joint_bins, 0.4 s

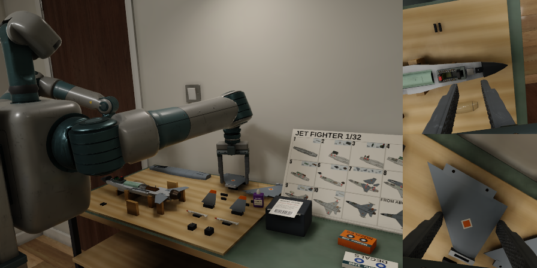R joints 95 17 -114 57 -73 74 16, 775 -169 840, 0 0 -100, 35 -94 0, 95. L joints 119 48 -124 121 -79 71 65, 513 262 927, 0 0 -100, 1 100 0, 40. Torso joints 647. Base. Camera -350 -816 1315, 80 57 -20, 57 -82 -6

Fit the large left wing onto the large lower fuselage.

149 138 120 199 124 117 183 185 128 131 128 127 128 129 125 80 127 128 128 128
